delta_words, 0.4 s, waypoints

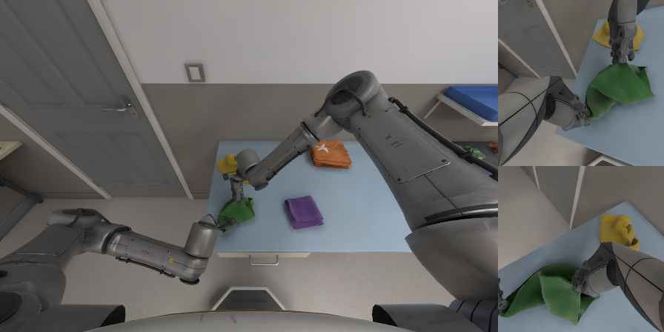R -53 650 392, 2 89 -45, -39 42 82, 0, tips 17 41 135, 26 53 135, 7 54 136, -11 52 132. L -118 676 247, 29 96 -1, 60 -19 -78, 0, tips 17 -41 136, 26 -55 136, 6 -54 135, -11 -51 132. Base. Head 0 48. Camera 1498, 0 75 67, 100 0 0

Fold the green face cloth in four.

R right 20 up 40 near 10 tipaway 0t503525491i496488495m499492496r500500500 L up 50 away 20 tipnear 4 cw 11t503474490i496515494m500505497r500500500 B500500500
